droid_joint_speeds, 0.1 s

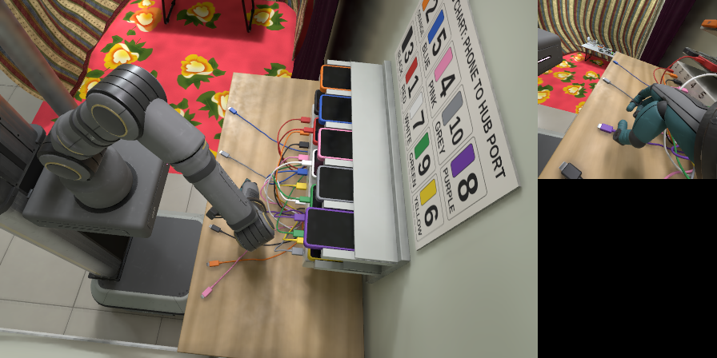R joints 4 36 -16 107 -131 -76 66, 377 14 60, -40 15 -90, 27 96 4, 11, tips 14 23 90, 15 56 91, 5 37 62. Torso joints 528. Base. Camera 459 -325 832, -1 46 -89, 99 10 4

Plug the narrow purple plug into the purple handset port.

[0.03, 0.16, 0.01, -0.02, 0.06, 0.08, -0.12, 0.86, 0.000, 0.000, 0.000, 0.000, 0.000, 0.000, 0.000, 0.000, 0.000, 0.000, 0.000, 0.000, 0.00]
